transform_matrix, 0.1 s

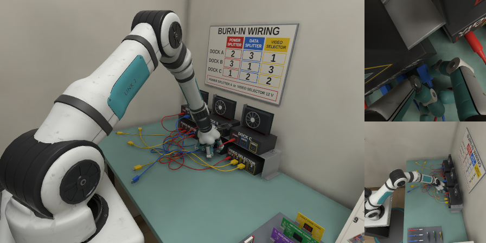R 713 273 827, 51 5 -86, -86 1 -51, 39, tips 0 28 100, 14 2 141, 16 22 108, -16 22 108, -17 3 143. Base. Camera 51 -343 1305, 56 75 -36, 81 -58 6
matrix: 0.017 -0.858 0.513 0.713 -0.999 0.008 0.047 0.273 -0.044 -0.513 -0.857 0.827; gripper: 0.039; thumb: 0.000 0.028 0.100; index: 0.014 0.002 0.141; middle: 0.016 0.022 0.108; ring: -0.016 0.022 0.108; little: -0.017 0.003 0.143
base: 0.000 0.000 0.000

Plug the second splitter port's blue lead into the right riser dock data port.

matrix: 0.017 -0.858 0.514 0.715 -0.999 0.007 0.046 0.273 -0.044 -0.514 -0.857 0.826; gripper: 0.038; index: 0.023 -0.003 0.141; little: -0.026 -0.002 0.142
